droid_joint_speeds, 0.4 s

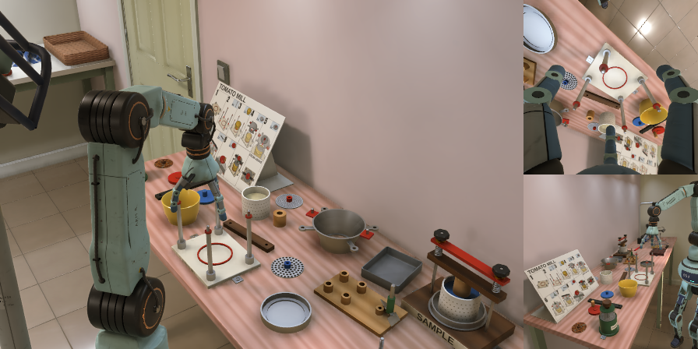R joints 24 0 113 3 58 -61, 360 -161 247, 5 -3 -100, 81 58 2, 141, tips 0 -78 147, 68 39 147, -68 39 147. Torso joints 293. Base. Camera -914 -175 1043, 87 -9 -49, -11 -99 0

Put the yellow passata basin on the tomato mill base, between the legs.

[-0.28, 0.20, -0.36, 0.00, -0.25, 0.06, 0.00, 0.000, 0.000, 0.000, 0.000, 0.000, 0.000, 0.000, 0.000, 0.000, 0.000, 0.000, 0.000, 0.000]
